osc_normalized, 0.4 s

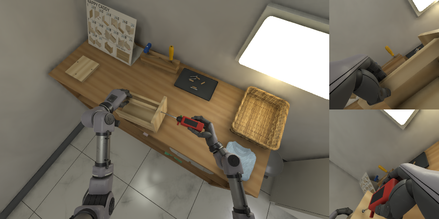R 442 -134 947, 39 92 0, 92 -39 1, 36, tips 13 20 124, 22 69 125, 5 71 125, -13 72 121, -32 65 109. L 578 193 934, 40 -20 -89, -80 40 -45, 10, tips 14 -35 124, 22 -60 126, 5 -60 126, -12 -60 122, -31 -62 109. Base. Head 0 66. Camera 219 0 1608, 41 0 -91, 0 -100 0

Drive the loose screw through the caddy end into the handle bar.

[0.005, 0.008, 0.002, 0.000, 0.000, 0.000, 0.58, 0.000, 0.000, 0.000, 0.000, 0.000, 0.000, 0.000, 0.000, 0.000, 0.000, 0.000, 0.000, 0.000, 0.000, 0.000, 0.000, 0.000, 0.000, 0.000, 0.000, 0.000, 1.00, 0.000, 0.000, 0.000, 0.000, 0.000, 0.000, 0.000, 0.000, 0.000, 0.000, 0.000, 0.000, 0.000, 0.000, 0.000, 0.000, 0.000, 0.000, 0.000, 0.000]
